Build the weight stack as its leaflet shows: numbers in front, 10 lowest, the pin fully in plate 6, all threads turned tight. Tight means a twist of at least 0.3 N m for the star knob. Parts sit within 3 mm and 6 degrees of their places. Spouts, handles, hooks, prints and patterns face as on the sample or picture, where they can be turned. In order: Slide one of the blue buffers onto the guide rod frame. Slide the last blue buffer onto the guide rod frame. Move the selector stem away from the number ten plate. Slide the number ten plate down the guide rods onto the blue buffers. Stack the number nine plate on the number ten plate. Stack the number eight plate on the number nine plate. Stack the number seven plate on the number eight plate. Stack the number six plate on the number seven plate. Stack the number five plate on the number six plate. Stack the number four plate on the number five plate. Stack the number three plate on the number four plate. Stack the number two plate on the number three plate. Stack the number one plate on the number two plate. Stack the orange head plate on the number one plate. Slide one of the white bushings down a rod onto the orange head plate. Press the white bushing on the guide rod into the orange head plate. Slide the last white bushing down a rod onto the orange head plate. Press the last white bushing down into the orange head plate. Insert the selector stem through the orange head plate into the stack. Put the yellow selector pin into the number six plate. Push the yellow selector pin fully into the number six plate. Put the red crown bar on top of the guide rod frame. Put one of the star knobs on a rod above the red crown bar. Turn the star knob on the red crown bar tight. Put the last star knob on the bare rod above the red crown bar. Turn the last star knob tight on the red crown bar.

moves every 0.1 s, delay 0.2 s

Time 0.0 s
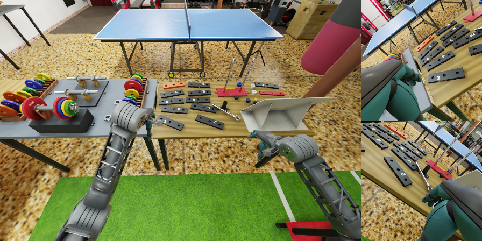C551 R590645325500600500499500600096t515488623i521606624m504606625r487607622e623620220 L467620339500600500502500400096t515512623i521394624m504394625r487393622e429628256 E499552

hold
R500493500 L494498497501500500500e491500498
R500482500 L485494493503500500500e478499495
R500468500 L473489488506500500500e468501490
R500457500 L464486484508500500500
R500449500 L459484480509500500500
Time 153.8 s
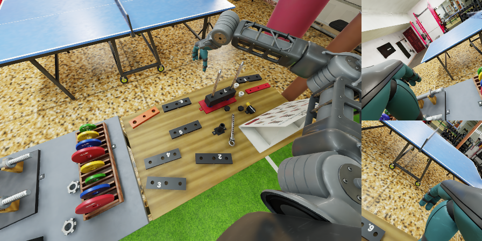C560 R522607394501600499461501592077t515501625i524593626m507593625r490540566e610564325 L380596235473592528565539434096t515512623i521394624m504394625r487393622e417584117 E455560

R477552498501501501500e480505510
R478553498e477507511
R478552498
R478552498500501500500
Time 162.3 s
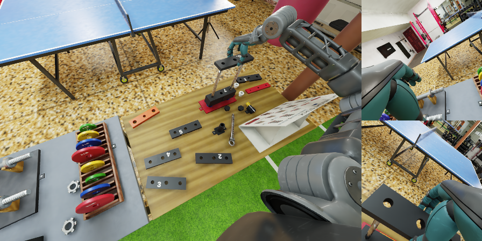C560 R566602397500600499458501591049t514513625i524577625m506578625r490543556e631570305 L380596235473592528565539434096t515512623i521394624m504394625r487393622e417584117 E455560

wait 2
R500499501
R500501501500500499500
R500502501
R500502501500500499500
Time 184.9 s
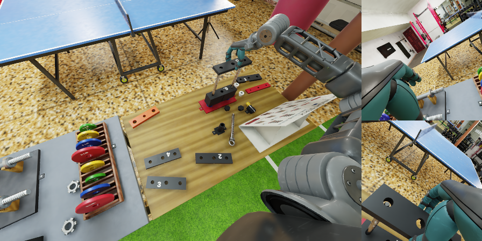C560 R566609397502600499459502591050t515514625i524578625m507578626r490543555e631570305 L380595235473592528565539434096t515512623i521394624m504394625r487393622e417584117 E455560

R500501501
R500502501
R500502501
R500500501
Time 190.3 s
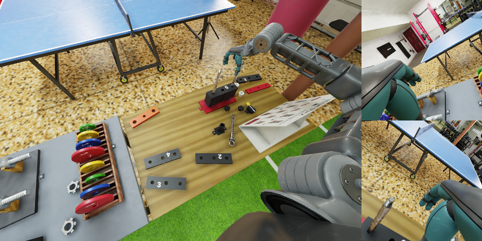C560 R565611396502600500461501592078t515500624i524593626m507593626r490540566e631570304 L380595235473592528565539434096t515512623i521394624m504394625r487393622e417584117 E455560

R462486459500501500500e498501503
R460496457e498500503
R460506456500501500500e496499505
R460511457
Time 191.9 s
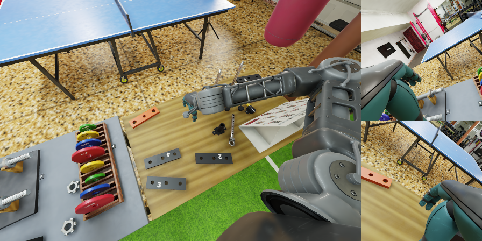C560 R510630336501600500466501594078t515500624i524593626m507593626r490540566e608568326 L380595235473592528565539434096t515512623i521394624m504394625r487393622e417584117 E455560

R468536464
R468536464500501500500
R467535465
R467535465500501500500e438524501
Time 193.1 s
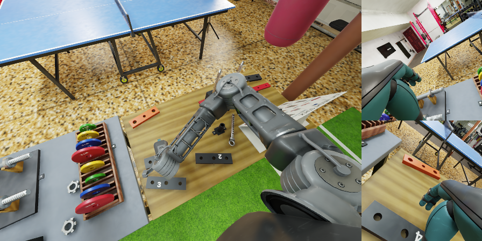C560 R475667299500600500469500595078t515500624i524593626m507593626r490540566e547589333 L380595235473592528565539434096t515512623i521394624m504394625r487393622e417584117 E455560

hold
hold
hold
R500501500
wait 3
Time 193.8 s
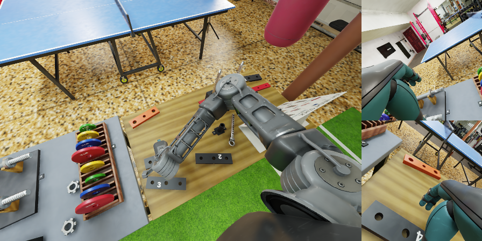C560 R475668299500600500469500595078t515500624i524593626m507593626r490540566e547589333 L380595235473592528565539434096t515512623i521394624m504394625r487393622e417584117 E455560

R500512500t500505501i500499500m500499500
R499524500t501515501i500494501m500494500r500500498
R500530499t500502500i500499500m500499500r500500501e495513494
R500528499t501515499i499493500m500492499r500500499e494511494
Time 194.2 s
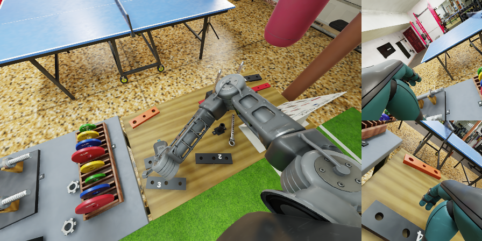C560 R475669299500600500469500595077t515501624i524593626m507593626r490540566e547590333 L380595235473592528565539434096t515512623i521394624m504394625r487393622e417584117 E455560

R500524500t500495499i500499499m500499499r500500501
R500520500
R500512500m500502501
R500506500m500501501
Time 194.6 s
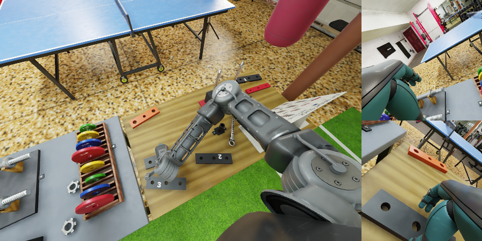C560 R475681299500600500469500595059t516513624i523587626m507587625r490540565e545595331 L380596235473592528565539434096t515512623i521394624m504394625r487393622e417584117 E455560

hold
hold
Rt500507500i500494500m500495500
hold
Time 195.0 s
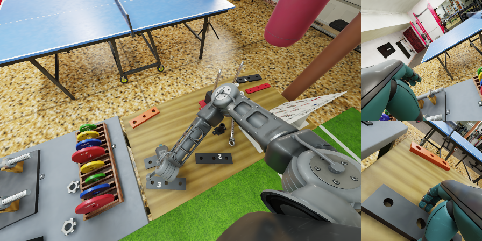C560 R475684299500600500469500595069t515505624i524589625m507589626r490540566e545597330 L380596235473592528565539434096t515512623i521394624m504394625r487393622e417584117 E455560

Ri500494500m500495500
Rt500505500i500495500m500495500
Rt500499500i500495500m500495500
Rt500499500i500495500m500495500
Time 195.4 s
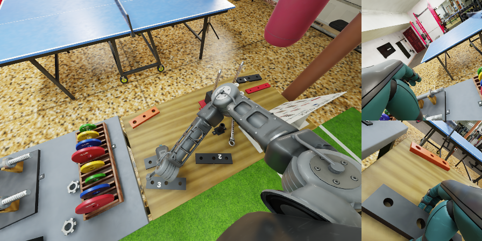C560 R475684299500600500469500595058t515511624i524583625m507584626r490540566e545597330 L380596235473592528565539434096t515512623i521394624m504394625r487393622e417585117 E455560

Ri500500501m500495500
Rt500508500i500497500m500497499
Rt501526496i499489498m499490497r500500498
Rt503541490i498481496m499482494r500500497
Rt504544486i498478495m499479493
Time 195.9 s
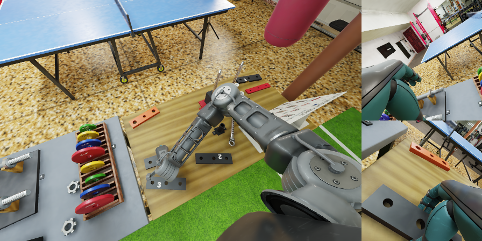C560 R475684299500600500469500595054t515510624i524579626m507579626r490540566e545597330 L380596235473592528565539434096t515512623i521394624m504394625r487393622e417585117 E455560

Rt504545486i498476495m499477493r500500497
Rr500500497
hold
Rt504545485r500500497
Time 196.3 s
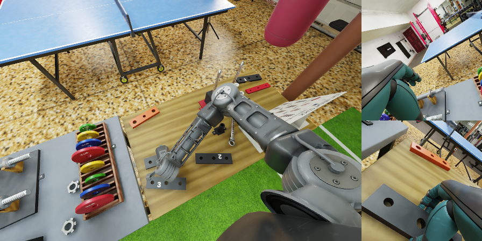C560 R475684299500600500469500595050t515514624i524578625m506578625r490540563e545597330 L380596235473592528565539434096t515512623i521394624m504394625r487393622e417585117 E455560

R501498500
R501488500r500501497
R502475502
R504458508e511477511
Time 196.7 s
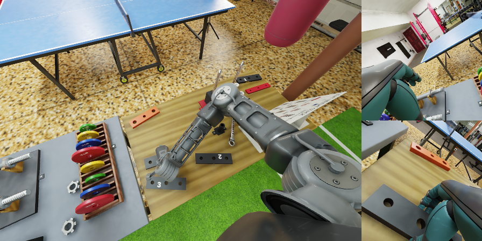C560 R475684299500600500469500595049t515514624i524578626m506578625r490540559e545597330 L380595235473592528565539434096t515512623i521394624m504394625r487393622e417585117 E455560

R511446517r500501499e523469515
R520447526500499500500e537465516
R528454532e547469512
R532461534500499500500r500501499e554470508
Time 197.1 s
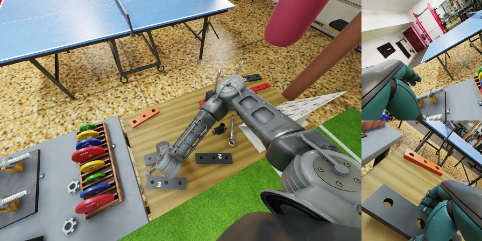C560 R478671301500600500469500595050t515513624i524578626m506578626r490541557e550589334 L380595235473592528565539434096t515512623i521394624m504394625r487393622e417584117 E455560

R531462535500498500500e558471503
R531463536e561472498
R532463536e563476492
R532463536500499500500e562481485
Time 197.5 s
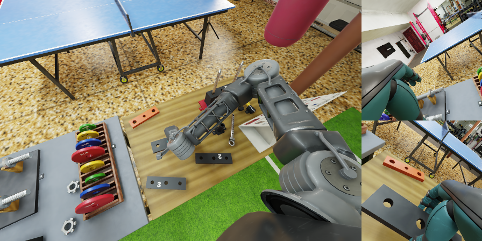C560 R490655314500600500467500594050t515513624i524578626m506578626r490543556e572577338 L380595235473592528565539434096t515512623i521394624m504394625r487393622e417585117 E455560

R532463535
R531463536501498500500
R532464536
R532462536500499500500
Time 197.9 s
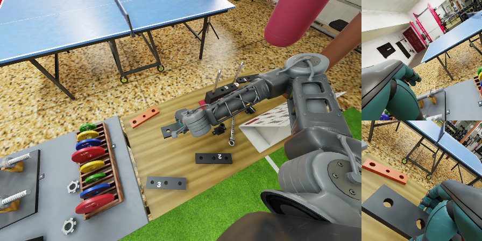C560 R503641329500600500465500594049t515513624i524578626m506578626r490543556e597570332 L380596235473592528565539434096t515512623i521394624m504394625r487393622e417585117 E455560

R532463536500499500500
R532463536
R532463536500499500500
R531462536500498500500e523505475
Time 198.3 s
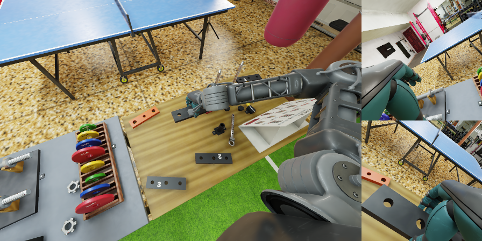C560 R515629341500600500464501593049t515513624i524578626m506578626r490543556e617568320 L380596235473592528565539434096t515512623i521394624m504394625r487393622e417585117 E455560

R532462536e519507479
R532462536e515506483
R532463536500499500500e511503487
R532464537e506503492
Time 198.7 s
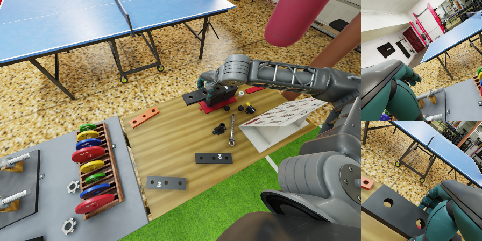C560 R528615356500600500462500592049t515513624i524578626m506578626r490543556e627569310 L380596235473592528565539434096t515512623i521394624m504394625r487393622e417585117 E455560

R533466538501498500500
R535471539
R537478541
R538488543500499499500
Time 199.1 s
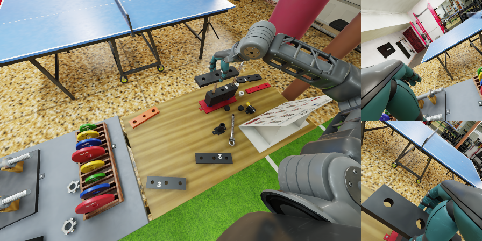C560 R541601370500600499461501592049t515513624i524578626m506578626r490543556e631570305 L380595235473592528565539434096t515512623i521394624m504394625r487393622e417585117 E455560

R538495543
R533502537501499500500e499501501
R527506530501499500500e499503501
R517511519
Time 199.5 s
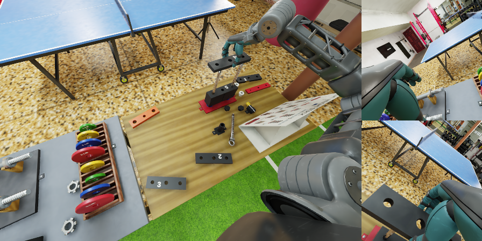C560 R556595386500600499459501591049t515513624i524578626m506578626r490543556e631570305 L380595235473592528565539434096t515512623i521394624m504394625r487393622e417584117 E455560

R508513510
R501508503
R500502501
hold
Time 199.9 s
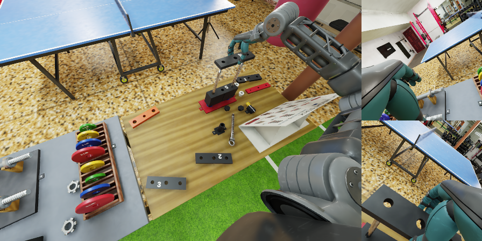C560 R566601397500600500458500591049t515513624i524578626m505578626r490543556e631570305 L380595235473592528565539434096t515512623i521394624m504394625r487393622e417584117 E455560

hold
hold
hold
R500495501
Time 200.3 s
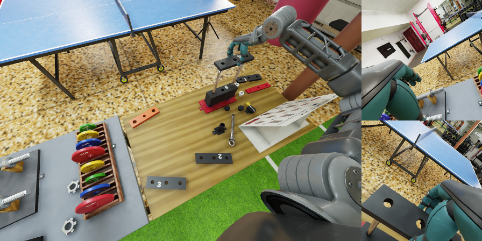C560 R566602397500600500458500591049t515513624i524578626m505578626r490543556e631570305 L380595235473592528565539434096t515512623i521394624m504394625r487393622e417584117 E455560

hold
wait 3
R500498501
R500500502
R500502501499499500500
